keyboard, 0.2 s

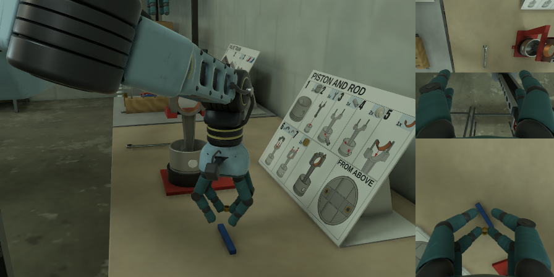R 29 337 576, 1 100 1, -96 0 27, 21, tips 19 -19 131, 19 19 131, -19 12 130, -19 -12 130. L -147 -6 1136, 0 100 0, 22 0 -98, 112, tips 19 66 131, 19 -66 131, -19 -66 131, -19 66 131. Base. Camera 416, 0 33 95, 100 0 0

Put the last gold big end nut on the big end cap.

R> a10 r44 w22
